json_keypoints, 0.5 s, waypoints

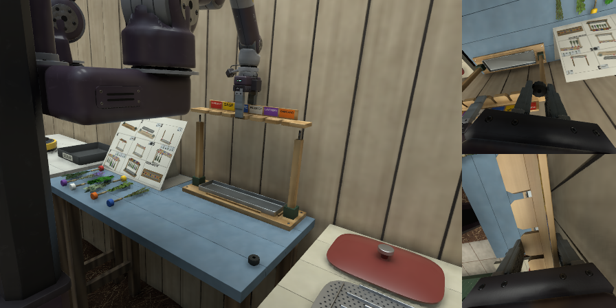R 537 -62 1155, -1 1 -100, 100 0 -1, 61. L 435 143 1213, 32 -4 -95, 37 93 8, 28. Base. Camera -296 -601 1277, 79 56 -26, 59 -81 5
{"right": {"points": [539.1, -62.8, 1274.5, 497.0, -61.9, 1155.1, 578.0, -62.2, 1154.0]}, "left": {"points": [396.3, 148.3, 1326.3, 443.4, 165.5, 1214.6, 425.8, 121.3, 1210.6]}, "base": [0.0, 0.0, 0.000]}

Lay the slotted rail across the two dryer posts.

{"right": {"points": [541.4, -62.7, 1266.8, 501.8, -61.9, 1147.9, 574.1, -62.2, 1145.9]}, "left": {"points": [395.9, 148.6, 1326.4, 441.2, 161.4, 1214.4, 427.2, 126.3, 1211.2]}, "base": [0.2, -0.2, 0.000]}
